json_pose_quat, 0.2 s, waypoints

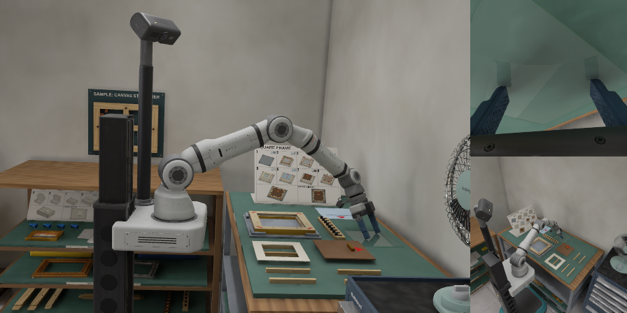R 809 97 32, 38 -33 -86, 66 75 0, 89. Base. Camera 217 -1526 567, 3 99 -16, 100 -2 5
{"arm": {"position": [0.809, 0.097, 0.032], "rotation": [0.245, 0.338, 0.904, -0.090], "gripper": 0.089}, "base": [0.000, 0.000, 0.000]}

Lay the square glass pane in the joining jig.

{"arm": {"position": [0.813, 0.007, 0.025], "rotation": [0.240, 0.338, 0.905, -0.093], "gripper": 0.090}, "base": [0.001, 0.000, 0.000]}
